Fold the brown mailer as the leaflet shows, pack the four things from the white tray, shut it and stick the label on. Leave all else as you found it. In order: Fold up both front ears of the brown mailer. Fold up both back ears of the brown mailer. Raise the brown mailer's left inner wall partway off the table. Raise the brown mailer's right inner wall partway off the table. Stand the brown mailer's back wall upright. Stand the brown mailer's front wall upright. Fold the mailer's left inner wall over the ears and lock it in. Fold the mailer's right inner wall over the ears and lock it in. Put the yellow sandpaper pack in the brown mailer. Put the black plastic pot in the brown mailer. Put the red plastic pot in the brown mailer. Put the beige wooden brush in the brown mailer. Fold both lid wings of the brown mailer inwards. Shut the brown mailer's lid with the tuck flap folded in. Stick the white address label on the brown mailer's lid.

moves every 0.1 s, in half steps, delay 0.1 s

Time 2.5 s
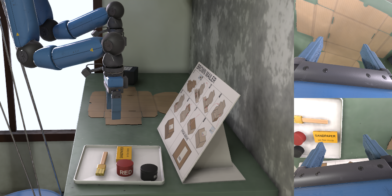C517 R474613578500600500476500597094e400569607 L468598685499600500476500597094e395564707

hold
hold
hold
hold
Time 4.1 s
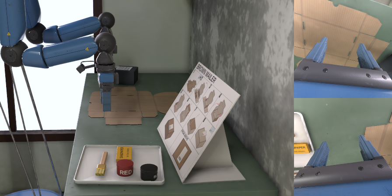C517 R463620616500600502484498599075e384570612 L455614717500600496486504599075e376569717

R472518602503506501500 L466544583500506500500
R470518603503506501500 L466546583500506500500
R470518603504508500500 L468552579497508499500
R472518602504508500500 L469560569498506501500
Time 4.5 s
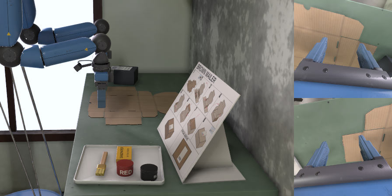C517 R457624638500600504489496599075e382570609 L448625735501600494491506599075e370570718

R472524599504506500500 L482576542500504500500
R475536591504504500500 L493588513
R484564561503504501500 L499570498
R494584531503502501500 L503542496
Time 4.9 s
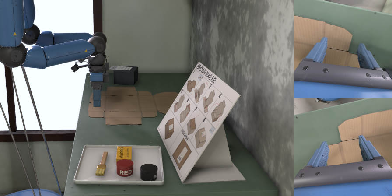C517 R451633657500600505493495600075e385570610 L445642740500600493493507600075e370570719

R500574512 L503520496
R500548504
R501524502
hold
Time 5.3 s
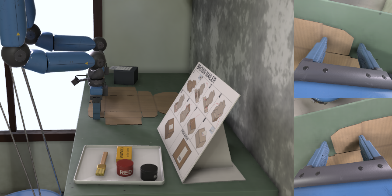C517 R451644658500600506493494600075e387570611 L445644740501600495493505600075e371570719

hold
R502502508 L502502492
R501502518 L503502485
R502500524 L504502477
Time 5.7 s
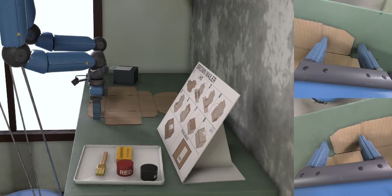C517 R451644660500600505493495600076e387570611 L446644739500600495493505600076e370570719

R501500527 L503500476
L502500483
R499502507
hold
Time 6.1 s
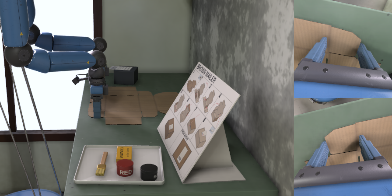C517 R451644663500600505493495600077e389570612 L446644736500600495493505600076e370570718

hold
R504494498503496501500 L494496485497496499500
R508490486503492501500 L488490474497492499500
R513490474504488500500 L482490459497488499500
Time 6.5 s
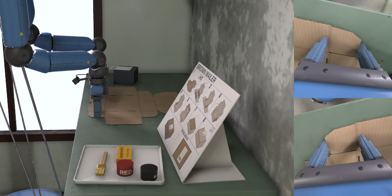C517 R452643661499600504490496599077e388570612 L445643734501600495490505599076e368570718

R515494465504484500500 L476494447497484499500
R517496461503480501500 L471496443497482499500
R519496464503482501500 L474496444497482499500
R515496473502486499500 L481498453497486499500
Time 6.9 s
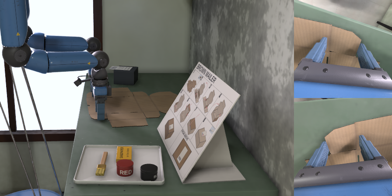C517 R456642652499600505478494597077e387570611 L439642724501600496478505597077e360570716

R511496483502490499500 L488498466496490500500
R506496494503494501500 L494498481
R503498501 L499498489
hold
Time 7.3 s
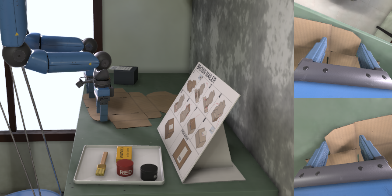C517 R457642649498600505473494596077e387570611 L437642720501600495473505596076e357570716

hold
R498492508 L503492496
R498484513 L504484498
R497476515 L506476494
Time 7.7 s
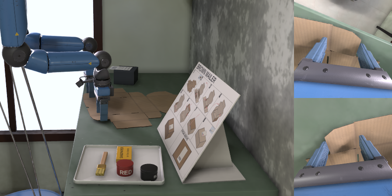C517 R457640650499600505473495596077e387570611 L437640720502600495473505596076e357570716

R498474513 L504474491
R501484497503500501500 L500484504
R506502481 L494502519
R506528481 L495528516
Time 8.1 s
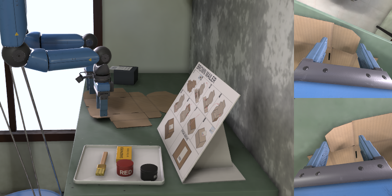C517 R458638649498600506473494596075e387570611 L437638722502600494473506596075e357570716

R501546493500500500500 L497546506
R499534503 L499532498
R499508507 L503508494
R498496513 L505496488
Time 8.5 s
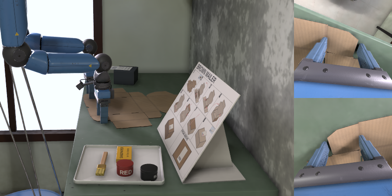C517 R457644648499600505474495596076e387570611 L437644722501600494473506596076e358570716

R497488515 L505488484
R498476513 L504478486
R496468514 L504468486
R495462516 L505462484
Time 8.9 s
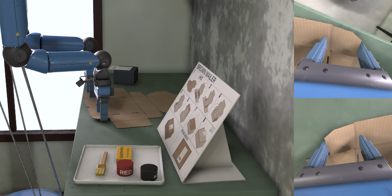C517 R457639650499600505474495596077e387570611 L438639720501600495473505596077e358570716

R494460522505500502463 L505460479495500498463
R493460529514500504500 L508460473486500496500
R491464534522500506500 L510464465478502494500
R490476535527500508500 L511476462473500492500
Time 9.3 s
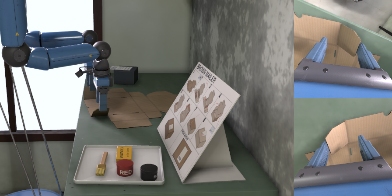C517 R456631656497599513474487596059e387570611 L439631715504599487474514596070e357570716

R490488535527500508500 L510488465473500492500
R490498533524500507500 L508498468476500493500
R491504530523500505500 L507504471477500495500
R490510531523500505500 L510510469478500494500
